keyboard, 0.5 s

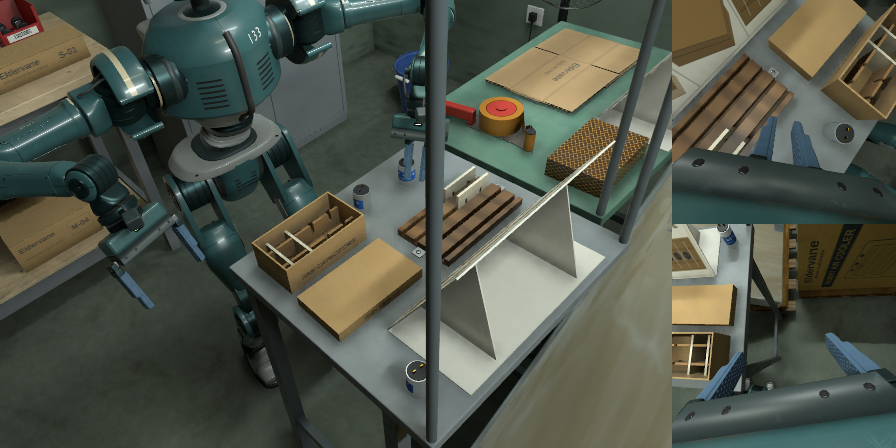R -356 709 649, 42 86 -28, -57 1 -82, 110. L 83 778 957, -17 88 -44, -94 0 35, 22. Base. Camera 890, -7 69 72, 99 11 0

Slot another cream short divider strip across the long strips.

L> d79 f1 w38 e20
